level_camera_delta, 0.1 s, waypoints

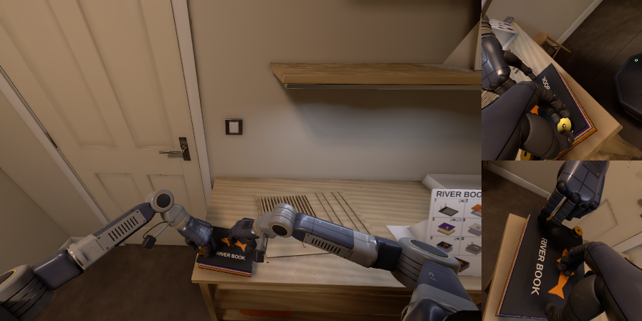R 6 600 325, 0 100 0, -89 -1 46, 51, tips 15 14 124, 23 80 125, 6 80 125, -10 40 66, -22 39 59. L -135 596 306, 0 100 0, -97 0 24, 18, tips 16 -31 124, 23 -64 125, 6 -63 125, -10 -42 56, -22 -42 51. Base. Camera 665, 0 57 82, 100 0 0

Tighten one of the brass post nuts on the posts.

R501508499499501500501t504501500i501501500m500503501r500500500l500500500 L501501501499464501487t501500500i500499500m500500499r500501500l501501500 B500501500
